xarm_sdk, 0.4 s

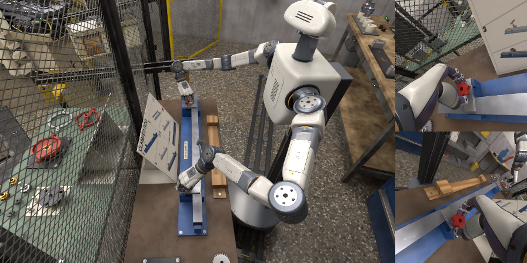R 510 -296 113, 0 0 -100, -50 86 0, 32, tips 16 21 125, 23 69 125, 6 69 125, -10 43 56, -22 42 51. L 510 301 112, 1 0 -100, -94 -34 0, 32, tips 15 -22 124, 24 -69 126, 5 -70 125, -10 -43 56, -22 -42 51. Base. Camera 485 804 985, -2 -69 -72, -100 2 1
right.set_servo_cartesian([510.2, -295.9, 112.5, -179.9, 0.1, -149.7])
right.set_gripper_position(287)
right.move_thumb(16.2, 21.2, 124.5)
right.move_index(23.5, 68.7, 125.0)
right.move_middle(5.9, 68.6, 124.9)
right.move_ring(-9.9, 43.0, 55.6)
right.move_little(-21.8, 41.7, 50.9)
left.set_servo_cartesian([509.9, 301.2, 112.4, -179.7, -0.2, -70.0])
left.set_gripper_position(286)
left.move_thumb(15.0, -22.1, 124.2)
left.move_index(24.3, -69.1, 125.6)
left.move_middle(5.2, -69.6, 124.8)
left.move_ring(-9.9, -42.9, 55.8)
left.move_little(-21.9, -42.0, 51.0)
base.move(0.0, 0.0, 0.0)

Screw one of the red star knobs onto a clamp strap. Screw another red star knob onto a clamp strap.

right.set_servo_cartesian([512.6, -294.9, 113.2, -179.9, 0.0, -149.7])
right.set_gripper_position(157)
right.move_thumb(17.3, 48.2, 116.6)
right.move_index(21.8, 57.2, 122.0)
right.move_middle(6.1, 58.6, 121.0)
right.move_ring(-10.2, 42.2, 56.3)
right.move_little(-21.6, 41.7, 50.7)
left.set_servo_cartesian([509.2, 300.5, 112.4, -179.8, -0.1, -70.0])
left.set_gripper_position(154)
left.move_thumb(17.4, -47.2, 117.2)
left.move_index(21.8, -54.1, 121.5)
left.move_middle(4.9, -55.6, 119.1)
left.move_ring(-10.0, -43.1, 55.5)
left.move_little(-21.6, -42.0, 51.0)
base.move(-0.1, -0.1, 0.0)
